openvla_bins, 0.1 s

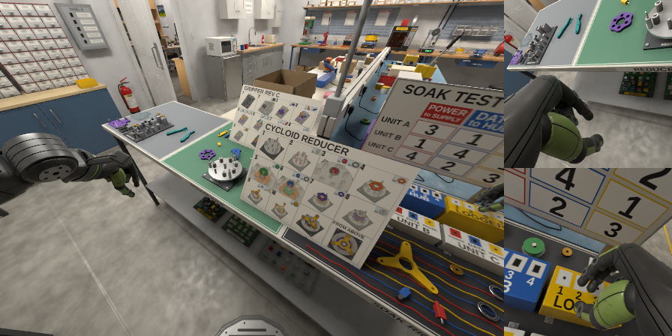R 670 106 484, -16 63 76, 70 -47 54, 18, tips 15 31 125, 24 64 126, 6 63 125, -10 40 66, -22 39 60. L -345 58 488, 0 74 67, 13 66 -74, 12, tips 15 -28 125, 15 -66 126, 6 -44 74, -10 -40 66, -21 -39 59. Base. Head 0 41. Camera 1397, 0 -75 -66

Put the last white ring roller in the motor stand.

129 129 128 128 128 128 49 128 128 128 128 128 128 128 128 128 128 128 128 128 128 128 129 128 127 128 128 128 30 128 128 128 128 128 128 128 128 128 128 128 128 128 128 128 121 111 128 128 128
